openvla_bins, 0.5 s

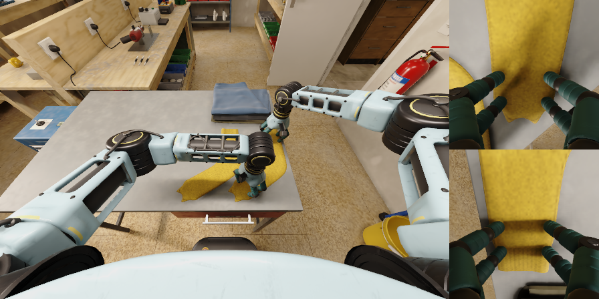R 213 -56 677, 0 57 82, -100 0 0, 46, tips 18 -31 131, 19 31 131, -19 31 131, -19 -31 131. L 87 127 549, 0 57 82, 58 67 -47, 46, tips 19 31 131, 19 -31 131, -19 -31 131, -19 31 131. Base. Head 0 55. Camera 662, 0 -57 -82

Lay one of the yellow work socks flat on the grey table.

128 128 129 128 128 128 104 128 128 128 128 128 128 128 128 128 128 128 128 128 129 129 128 128 128 105 128 128 128 128 128 128 128 128 128 128 128 128 128 128 128 128 128
